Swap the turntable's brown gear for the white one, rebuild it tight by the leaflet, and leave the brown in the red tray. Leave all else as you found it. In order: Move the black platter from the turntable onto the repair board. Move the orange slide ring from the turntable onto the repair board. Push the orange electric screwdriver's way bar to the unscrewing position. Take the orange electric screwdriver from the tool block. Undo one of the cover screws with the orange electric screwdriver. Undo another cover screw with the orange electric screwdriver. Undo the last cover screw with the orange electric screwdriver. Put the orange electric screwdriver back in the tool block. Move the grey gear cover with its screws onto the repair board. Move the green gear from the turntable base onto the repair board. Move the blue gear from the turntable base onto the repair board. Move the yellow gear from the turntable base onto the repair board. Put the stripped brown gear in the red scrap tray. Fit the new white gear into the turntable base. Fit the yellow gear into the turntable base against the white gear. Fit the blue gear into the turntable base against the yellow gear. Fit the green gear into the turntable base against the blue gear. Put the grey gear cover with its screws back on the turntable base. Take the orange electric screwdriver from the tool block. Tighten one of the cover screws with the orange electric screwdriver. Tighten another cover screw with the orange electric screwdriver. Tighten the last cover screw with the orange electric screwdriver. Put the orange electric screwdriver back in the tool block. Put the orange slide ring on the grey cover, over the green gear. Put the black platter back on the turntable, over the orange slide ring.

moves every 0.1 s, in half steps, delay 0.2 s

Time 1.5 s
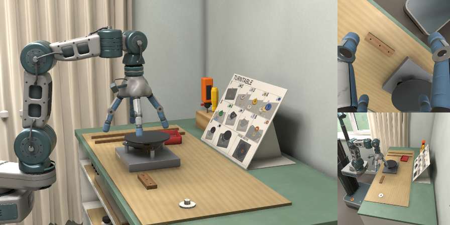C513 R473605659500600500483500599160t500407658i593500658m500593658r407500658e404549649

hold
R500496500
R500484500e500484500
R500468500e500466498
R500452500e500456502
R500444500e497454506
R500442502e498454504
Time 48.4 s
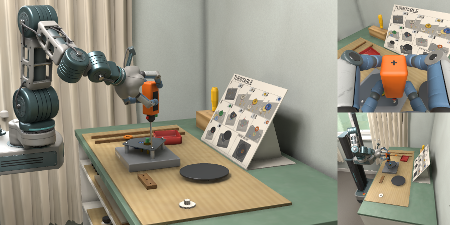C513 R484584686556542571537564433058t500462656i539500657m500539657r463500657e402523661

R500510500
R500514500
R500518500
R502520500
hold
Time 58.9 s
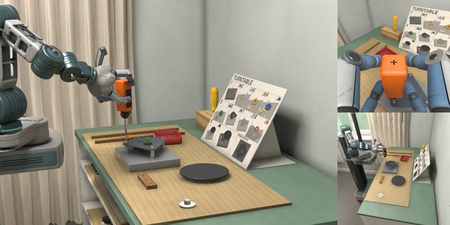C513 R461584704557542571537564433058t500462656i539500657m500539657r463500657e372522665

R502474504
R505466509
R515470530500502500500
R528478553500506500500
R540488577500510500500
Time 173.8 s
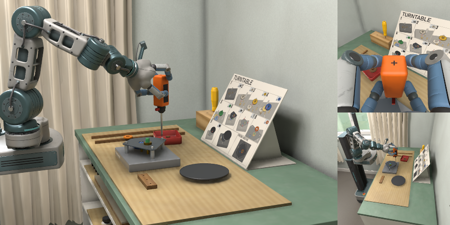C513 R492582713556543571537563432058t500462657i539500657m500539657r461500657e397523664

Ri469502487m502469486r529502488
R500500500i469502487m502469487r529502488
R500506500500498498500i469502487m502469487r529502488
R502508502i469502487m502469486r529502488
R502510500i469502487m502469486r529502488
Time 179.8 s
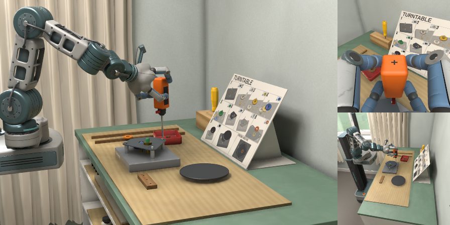C513 R492584713557541571539563433057t500462657i540500657m500539657r462500656e399524663

hold
hold
hold
hold
hold
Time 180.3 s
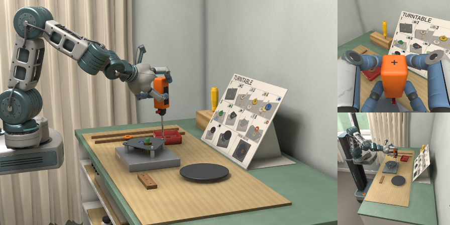C513 R492584713557541571540563433057t500462657i540500657m500539657r462500656e399524663

hold
hold
hold
hold
hold
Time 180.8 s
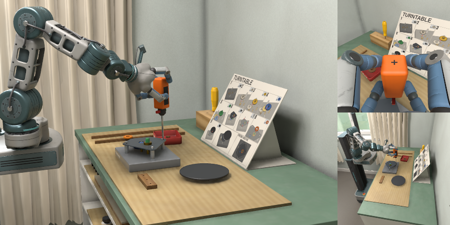C513 R492584713557541571540563433057t500462657i540500657m500539657r462500656e399524663

hold
hold
hold
hold
hold
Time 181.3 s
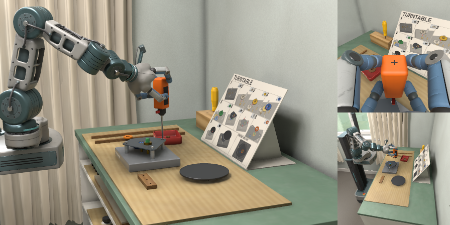C513 R492584713557541571539563433057t500462657i540500657m500539657r462500656e399524663

hold
hold
hold
hold
R502516500497496506500
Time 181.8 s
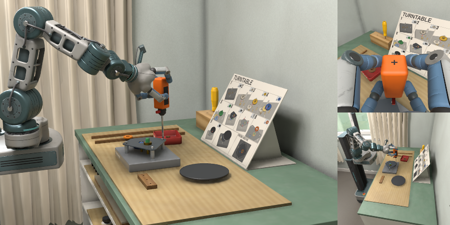C513 R492584713557541571540563433057t500462657i540500657m500539657r462500656e399524663

R502510500497492506500
R502506500499490506500
R500502498500492504500
R500494500500492502500
R500488502
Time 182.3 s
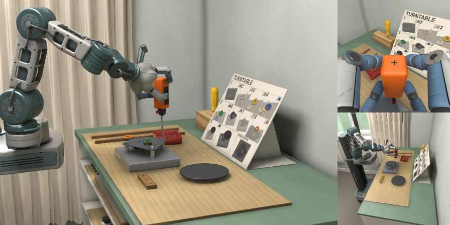C513 R493584713552542574542563435057t500462656i540500657m500539657r462500656e402524662

R500482502500506500500
R496484502500516500500
R496490502500514500500
R498496500
hold
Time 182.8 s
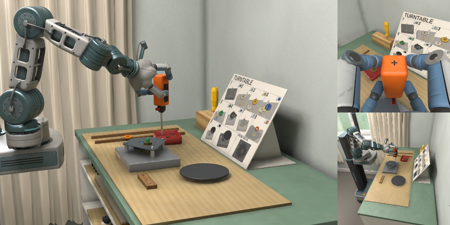C513 R492581713556542571538563432057t500463656i540500657m500539657r462500656e397523664

hold
hold
R500502500
R500506500500502500500
R500508502
R500506502500502498500
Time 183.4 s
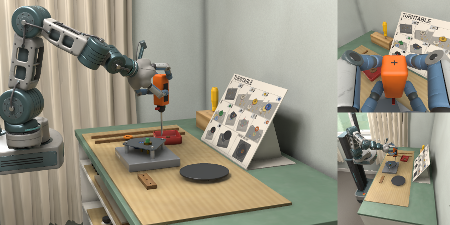C513 R492581713556543571538563432057t500463656i540500657m500539657r462500656e397523664

R500508500
R498508498
R498508500
R500510500
R500510500
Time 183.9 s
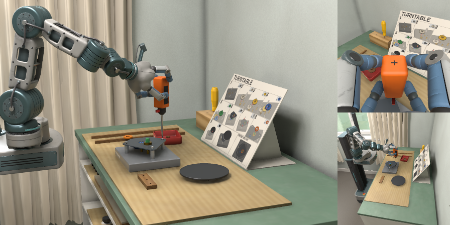C513 R492584713557542570538563432057t500463656i540500657m500539657r462500656e398523664

R500512500
R500512500
hold
R500510498
hold
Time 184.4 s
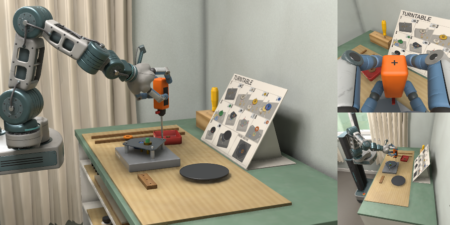C513 R492585714558541571538563432057t500463656i540500657m500539657r462500656e398523663

R502512498
hold
hold
hold
hold
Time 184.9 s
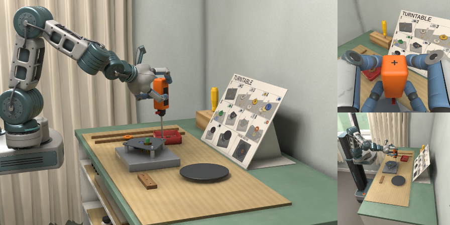C513 R492585713557541571538563432057t500463656i540500657m500539657r462500656e399523663

R502512498
hold
hold
hold
hold
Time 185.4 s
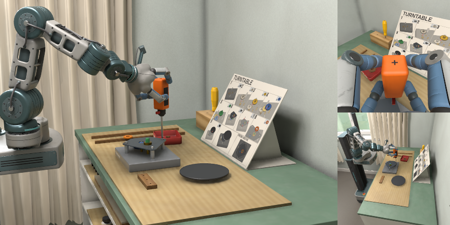C513 R492585714557541571540562433058t500463656i540500657m500539657r462500656e399524663

R500514500
hold
hold
Rt500519493i469501487m500469486r528501488
R502516498
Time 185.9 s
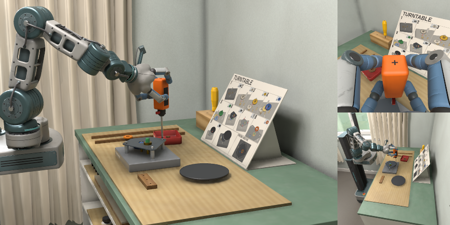C513 R492585713557541571540562433058t500463656i540500657m500539657r462500656e399524663

hold
hold
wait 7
Ri469501487r528501489
hold
hold
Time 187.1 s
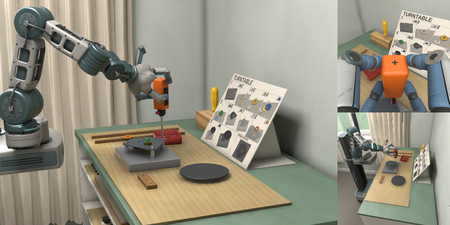C513 R492585713557541571540563433057t500463656i540500657m500539657r462500656e399524663

R502510498500500504500
R502504498500496504500
R502500498498494504500
R502496498498494502500
R500488498500494500500i470501487m500468486r529501488
R500480498500496500500i470501487r529501488
R496476496i470501487r529501488
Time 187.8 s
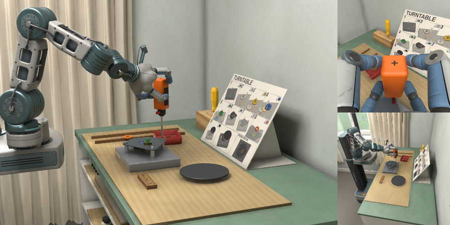C513 R493584713552542574542563435057t500463656i540500657m500539657r462500656e402524662

R495476489500502500500i470501487r529501488
R491482469500504500500i470501487r529501488
R485490450500504500500i470501487r529501488
R479494431500506500500i470501487r529501488
R477498419500508500500i470501488r529501488
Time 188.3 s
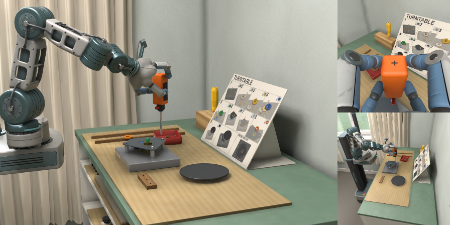C513 R492580710552542574542563434057t500463656i540500657m500539657r462500656e399524662

R477500421500506500500i470502488r529502488
R480502429500504500500i470502488r529502488
R486504446500504500500i470502488r529502488
R488506462i470502488r529502488
R492508479500502500500i470502488r529502488
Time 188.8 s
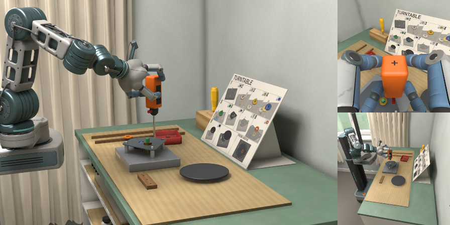C513 R485579689557542571538563432057t500463656i540500657m500539657r462500656e393524656

R497510488i470502488r529502488
R499506494i470502488r529502488
R500502498i470502488r529502488
Ri470502488r529502488
Ri470502488r529502488
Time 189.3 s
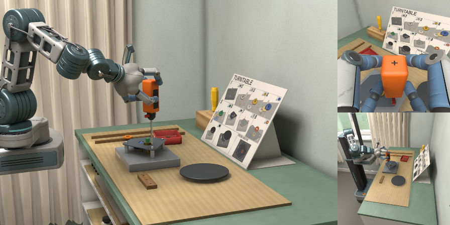C513 R484581685557542570537563432057t500463656i540500657m500539657r462500656e393525654

Ri470502488r529502488
R498502502t500518494i470502488r529502488
R498506504500502500500i470502488r529502488
R500510504498504500500i470502488r529502488
R500510502i470502488r529502488
R500508500i470502488r529502488
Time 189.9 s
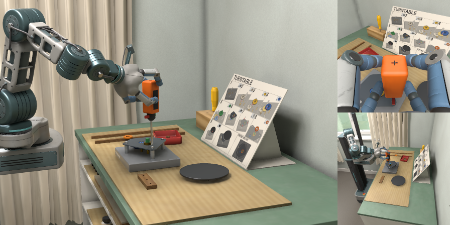C513 R484582685558542569537563431057t500463656i540500657m500539657r462500656e393525655

R500508500i470502488r529502488
R500512498500500500500i470502488r529502488
R500516498i470502488r529502488
R500516498i470502487r529502488
Ri470502487r529502488
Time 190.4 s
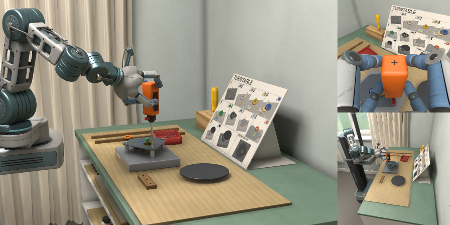C513 R484584686559542569537562431057t500463656i540500657m500539657r462500656e394525654

R502516498t500519493i470500488m500470487
R502518498
hold
hold
hold
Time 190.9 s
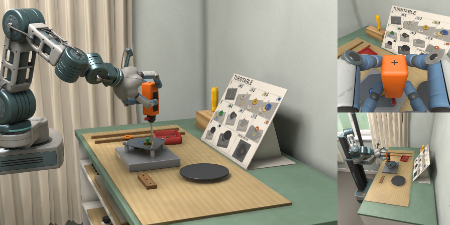C513 R484584686559541569537562431057t500463656i540500657m500539657r462500656e394525654

hold
R502518500
hold
R502518498
hold
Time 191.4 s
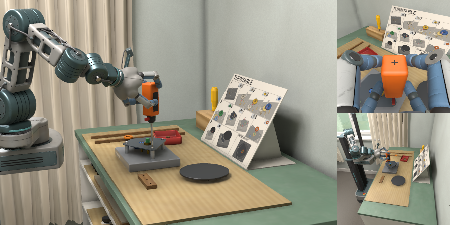C513 R484584686559541569537562431057t500463656i540500657m500539657r462500656e394525654

hold
hold
R502518498
hold
R502518498
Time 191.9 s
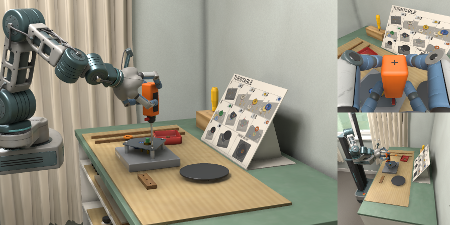C513 R484584686559541569537562431057t500463656i540500657m500539657r462500656e394525654

hold
R502518500
hold
R502518498
hold
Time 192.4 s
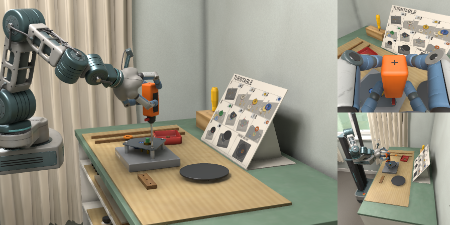C513 R484584686559541569537562431057t500463656i540500657m500539657r462500656e394525654

hold
hold
hold
hold
hold
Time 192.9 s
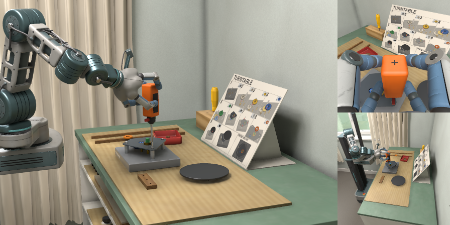C513 R484585686559541569538562431057t500463656i540500657m500539657r462500656e394525654

hold
hold
hold
R502510498500500504500
R502504498500496504500
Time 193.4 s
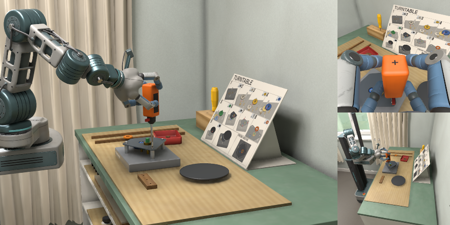C513 R484585686558542570539562431057t500463656i540500657m500539657r463500656e395525654

R502500498500496504500
R502496498500494502500
R500488500500494500500
R500482500500496500500
R496476504
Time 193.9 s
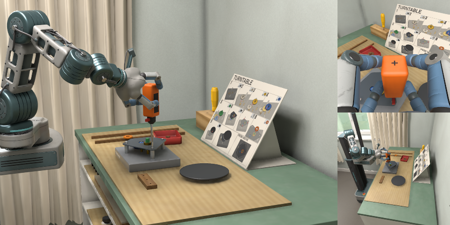C513 R484584685553542573542562434057t500463656i540500657m500539657r462500656e398526652

R489476509500502500500
R476482519500504500500e460492518
R458490532500504500500
R441494544500506500500
R432498553500506500500
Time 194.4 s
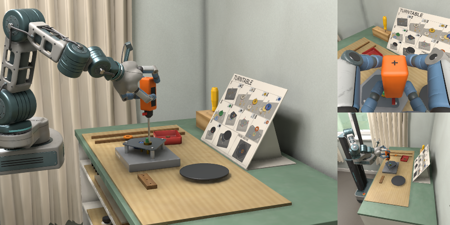C513 R479579689554542573541562433057t500463656i540500657m500539657r462500656e390524656

R432500553500506500500
R441500544500506500500
R456502533
R467504524500502500500
R480508514
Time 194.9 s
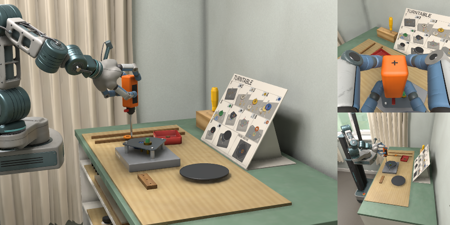C513 R464579702558542569537562431057t500463656i540500657m500539657r462500656e371522667

R489510509500500502500
R496508504
hold
hold
hold
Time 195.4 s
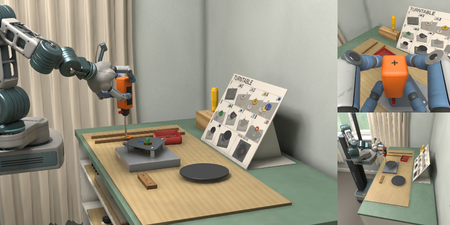C513 R461582704559543569536562431057t500463656i540500657m500539657r462500656e368522668

R500504500
R500508500
R500510498e505500489
R500508498
R498508500
R500510500
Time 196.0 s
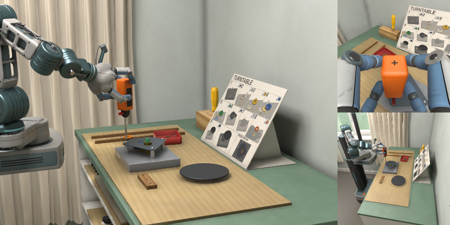C513 R461583704558543569536562431057t500463656i540500657m500539657r462500656e369522666

R500514500500500500500
R500516500
hold
R502518498
hold
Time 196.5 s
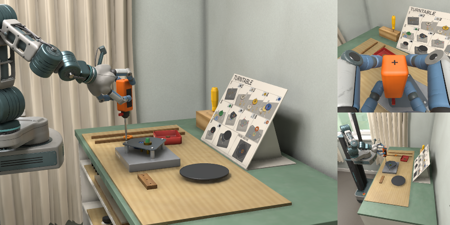C513 R461584704559541570537562431057t500463656i540500657m500539657r462500656e370521666

hold
R502518500
hold
hold
R502518500
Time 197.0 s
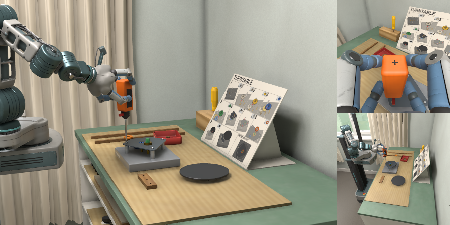C513 R461584704559541570537563432057t500463656i540500657m500539657r462500656e370522666

hold
R502518500
hold
R502518500
hold
